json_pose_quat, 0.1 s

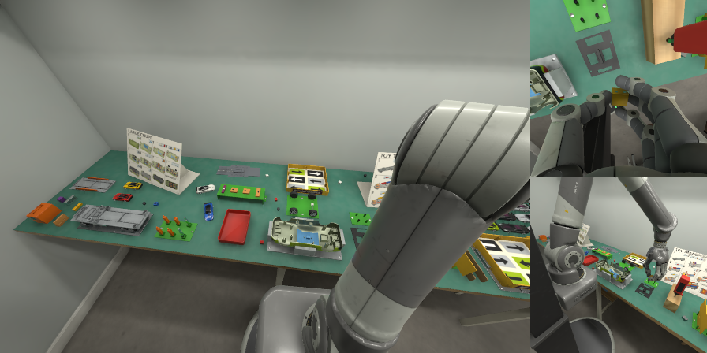R 370 -311 185, -4 -7 -100, -34 -94 8, 23, tips 0 -23 175, 30 3 176, 0 24 179, -30 5 176. Base. Camera 20 163 810, 70 5 -71, 8 -100 0
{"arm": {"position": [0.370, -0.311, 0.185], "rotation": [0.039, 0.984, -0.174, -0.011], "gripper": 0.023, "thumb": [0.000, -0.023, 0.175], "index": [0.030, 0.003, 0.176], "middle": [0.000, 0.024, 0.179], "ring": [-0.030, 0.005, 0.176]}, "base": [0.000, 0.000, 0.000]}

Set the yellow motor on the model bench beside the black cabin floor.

{"arm": {"position": [0.349, -0.281, 0.140], "rotation": [0.044, 0.987, -0.155, -0.010], "gripper": 0.009, "thumb": [0.000, -0.017, 0.173], "middle": [0.000, 0.013, 0.176], "ring": [-0.030, 0.006, 0.177]}}
